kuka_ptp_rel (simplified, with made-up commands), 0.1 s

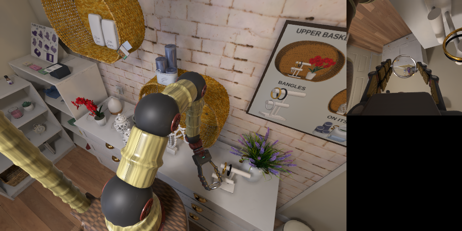R joints 0 47 45 79 -53 61 -8, 398 -194 214, -46 -70 -55, 83 -55 0, 77. Torso joints 537. Base. Camera -44 -173 1113, 63 33 -70, 46 -89 0

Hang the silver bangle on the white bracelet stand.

PTP_REL {A1 -2.35, A2 1.46, A3 0.19, A4 -0.85, A5 -1.75, A6 1.33, A7 0.40}
GRIP(74.0)
